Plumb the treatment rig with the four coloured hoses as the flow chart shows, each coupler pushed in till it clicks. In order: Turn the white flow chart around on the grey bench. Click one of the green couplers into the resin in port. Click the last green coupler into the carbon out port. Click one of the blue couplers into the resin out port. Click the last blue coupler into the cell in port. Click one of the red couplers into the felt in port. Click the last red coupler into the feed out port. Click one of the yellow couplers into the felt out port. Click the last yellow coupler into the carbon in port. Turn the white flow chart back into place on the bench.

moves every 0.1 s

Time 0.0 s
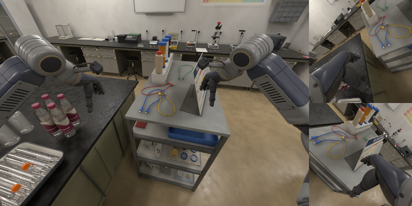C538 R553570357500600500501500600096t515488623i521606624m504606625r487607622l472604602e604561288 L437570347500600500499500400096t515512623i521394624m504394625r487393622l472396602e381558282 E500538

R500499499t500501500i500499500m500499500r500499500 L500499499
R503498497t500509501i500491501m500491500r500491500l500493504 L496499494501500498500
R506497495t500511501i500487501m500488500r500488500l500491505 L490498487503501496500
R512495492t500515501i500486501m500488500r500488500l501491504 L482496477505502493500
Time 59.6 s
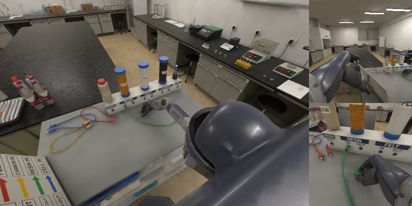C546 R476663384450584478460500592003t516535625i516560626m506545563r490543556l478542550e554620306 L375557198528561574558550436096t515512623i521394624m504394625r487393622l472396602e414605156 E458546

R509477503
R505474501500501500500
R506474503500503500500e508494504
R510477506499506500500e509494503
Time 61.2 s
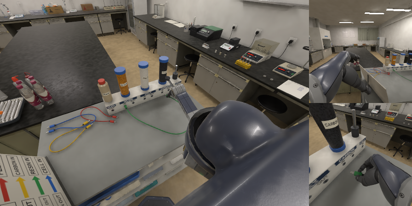C546 R525650418455584532571511569002t515535625i516559626m506545563r490543556l478542550e555619308 L375557198528561574558550436096t515512623i521394624m504394625r487393622l472396602e414605156 E458546

R532503523498526502500e494490521
R527504521499522501500e493489521
R518508518499516500500
R508511516500510500500
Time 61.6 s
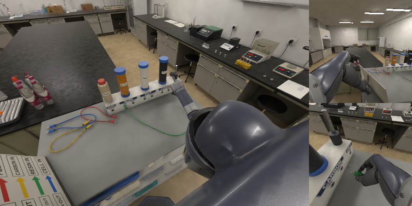C546 R535653427465584542588514545002t515535625i516559626m506545563r490543556l478542550e552614316 L375557198528561574558550436096t515512623i521394624m504394625r487393622l472396602e414605156 E458546

R501513514500505501500
R497513511
R496510508
R497507505t503527489i505474488
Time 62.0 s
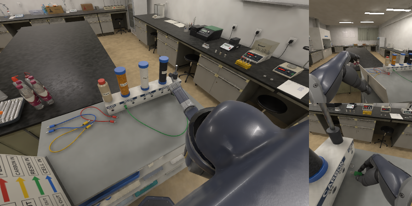C546 R534658432466583543589515543002t515535625i516559626m506545563r490543556l478542550e548612322 L375557198528561574558550436096t515512623i521394624m504394625r487393622l472396602e414605156 E458546

Rt502519494i504481493
Rt501515495i502485495
R501499499i502485495
Rt502516495
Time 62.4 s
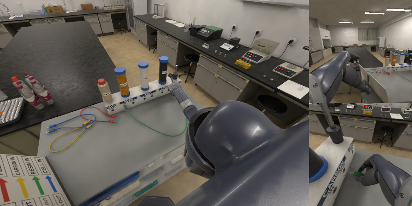C546 R534659432466583543589515543003t514535625i516559626m506545563r490543556l478542550e548611322 L375557198528561574558550436096t515512623i521394624m504394625r487393622l472396602e414605156 E458546

hold
R500499500
R500499501
R499499503500501500500
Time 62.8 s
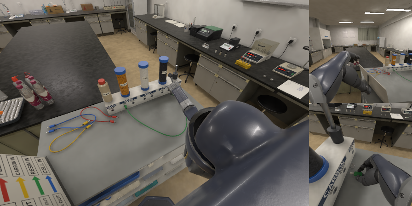C546 R533659433466583543589515542003t514534625i517559626m506545563r490543556l478542550e548611323 L375557198528561574558550436096t515512623i521394624m504394625r487393622l472396602e414605156 E458546

R499499505
R498499506500501500500
R498499505t503516495
R498499504500501499500
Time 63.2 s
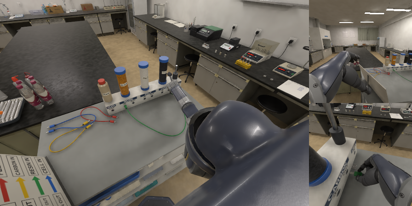C546 R533659435466583544590515541003t514534625i517559626m506545563r490543556l478542550e546609325 L375557198528561574558550436096t515512623i521394624m504394625r487393622l472396602e414605156 E458546

R499499503
R500499502
hold
hold
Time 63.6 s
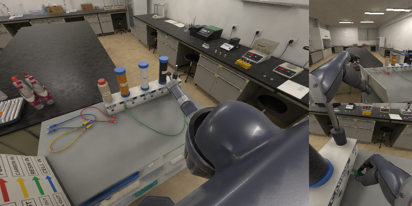C546 R532658437467584544590514541003t515534625i517559626m506545563r490543556l478542550e545608327 L375557198528561574558550436096t515512623i521394624m504394625r487393622l472396602e414605156 E458546

Rt504516495
hold
hold
hold
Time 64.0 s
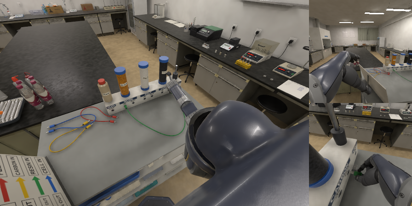C546 R532658437467584544590514541003t516534625i517559626m506545563r490543556l478542550e545608327 L375557198528561574558550436096t515512623i521394624m504394625r487393622l472396602e414605156 E458546

R500499498
hold
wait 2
R500500500
R499500501
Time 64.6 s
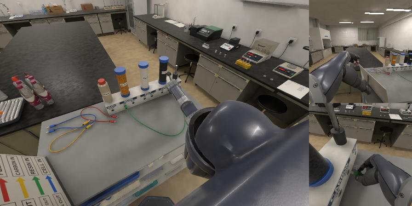C546 R532658436467584544590514541003t516534625i517559626m506545563r490543556l478542550e545608327 L375557198528561574558550436096t515512623i521394624m504394625r487393622l472396602e414605156 E458546

R498500502
R499499502
R499499502
R499499502
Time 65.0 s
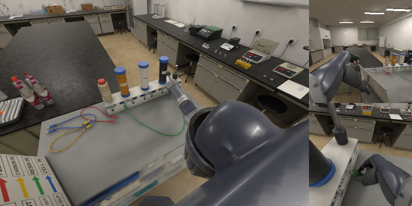C546 R531659438467584544590514541003t516534625i517559626m506545563r490543556l478542550e544607328 L375557198528561574558550436096t515512623i521394624m504394625r487393622l472396602e414605156 E458546

R499499502
R499500501
hold
R500499501
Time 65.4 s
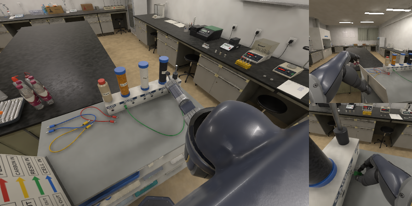C546 R530659438467584544590514541003t516534625i517559626m506545563r490543556l478542550e543606329 L375557198528561574558550436096t515512623i521394624m504394625r487393622l472396602e414605156 E458546

hold
hold
Rt503519493i502482493
Rt503522492i502480492
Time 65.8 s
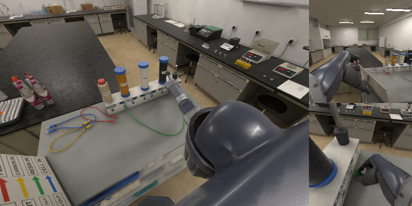C546 R530659439467584544590514541003t516534625i517559626m506545563r490543556l478542550e543606329 L375557198528561574558550436096t515512623i521394624m504394625r487393622l472396602e414605156 E458546

Rt504527489i504474489
R499499501t505528488i505474488
R498499503t505530487i506472487
R497499504t505533484i506469484
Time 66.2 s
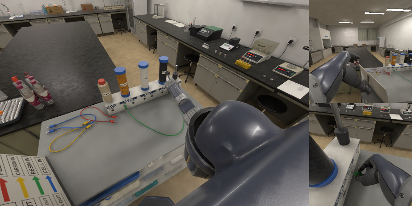C546 R530659439468584544590514540002t515535625i516559626m506545563r490543556l478542550e542606330 L375557198528561574558550436096t515512623i521394624m504394625r487393622l472396602e414605156 E458546

R497499504t506536483i507466482
R496499504501500501500
R496499503
hold
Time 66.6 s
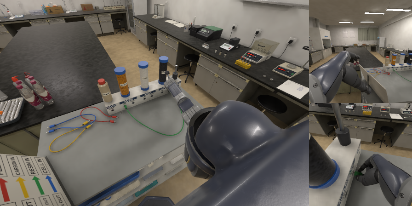C546 R529658440467584544591514540001t515536625i516559626m506545563r490543556l478542550e541605331 L375557198528561574558550436096t515512623i521394624m504394625r487393622l472396602e414605156 E458546

hold
hold
R495499503
R494499504
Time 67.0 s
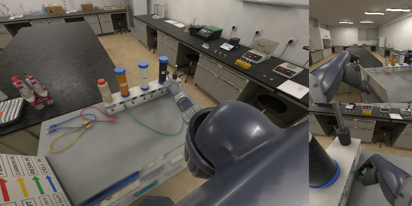C545 R529658441468584544591514540001t515536625i516559626m506545563r490543556l478542550e540604332 L375557198528561574558550436096t515512623i521394624m504394625r487393622l472396602e413605156 E458546

R493499504
R491499505
R490499506
R488498507
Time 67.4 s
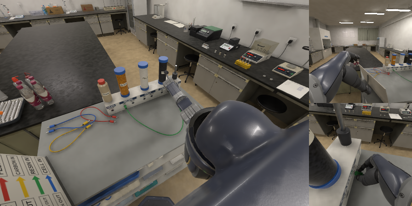C545 R528658442468584544591514539001t514537624i515560626m506545563r490543556l478542550e539604333 L375557198528561574558550436096t515512623i521394624m504394625r487393622l472396602e413605157 E458546

R487498507
R487499507t508533483
R487499507t506533483i507464481
hold
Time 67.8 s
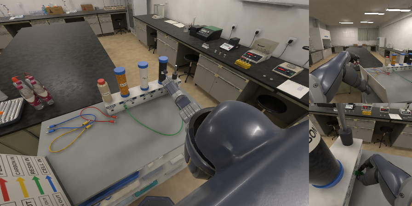C545 R526658442468584544591514539000t513539624i515562626m506545563r490543556l478542550e537603334 L375557198528561574558550436096t515512623i521394624m504394625r487393622l472396602e413605156 E458546

hold
hold
R491499503t503516494i503479493
R493500502t500499500i500499500
R496500500t500498500i500501500
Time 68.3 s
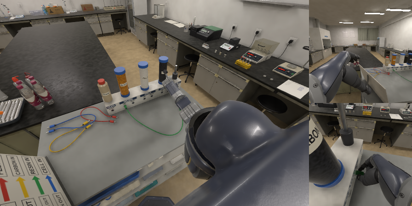C546 R526658442468584545591514540001t512539623i515565627m506545563r490543556l478542550e538603333 L375557198528561574558550436096t515512623i521394624m504394625r487393622l472396602e413605156 E458546

R499500498t501496500i500501499
R502500496t501495500i500501499
R504498495t501491501i500503499m500500502r500499502l500499501
R504492495t501490501i500504499m500498506r500496504l501498505
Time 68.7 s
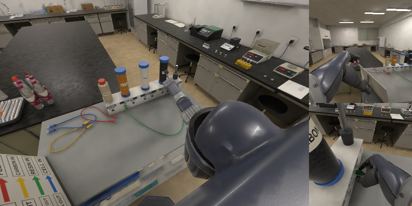C546 R528658441467583544590514540008t513534624i515568626m506545563r490543556l478542551e540604331 L375557198528561574558550436096t515512623i521394624m504394625r487393622l472396602e414605155 E458546

R502487495t502492501i501503499m500499505r500499505l500498504e508499499
R500482494i501499499m500499507r500499503l501498505
R499478493i500498500m500500505r500501505l500500503
R494479487m500500505l500500503
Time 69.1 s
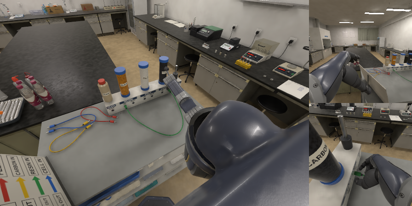C546 R527649438467583545590514540015t515526625i515570626m507544572r490541563l478540557e544605330 L375558198528561574558550436096t515512623i521394624m504394625r487393622l472396602e414605156 E458546

R488482480l500500502
R481488472i500499500m500500502r500500502
R474494465l501500501
R471498461r500499501e499518482
